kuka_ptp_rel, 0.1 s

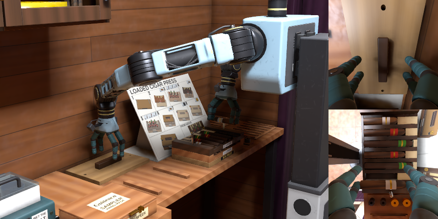R joints 77 62 -106 134 73 -58 74, 315 -123 125, -2 31 -95, 100 -1 -2, 83, tips 19 -51 132, 19 49 133, -19 56 131, -19 -56 131. L joints 74 40 -100 65 -93 67 26, 553 294 56, 0 0 -100, 100 -1 0, 85, tips 19 51 131, 19 -51 131, -19 -50 131, -19 51 131. Torso joints 863. Base. Camera -542 1417 617, 58 -78 -25, -80 -60 -1

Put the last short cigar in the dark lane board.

R: PTP_REL {A1 -1.03, A2 -0.11, A3 -0.50, A4 -0.81, A5 -1.51, A6 0.87, A7 -0.10}
R: GRIP(83.3)
L: PTP_REL {A1 -0.03, A2 -0.07, A3 0.01, A4 -0.15, A5 0.04, A6 0.00, A7 -0.09}
L: GRIP(85.6)
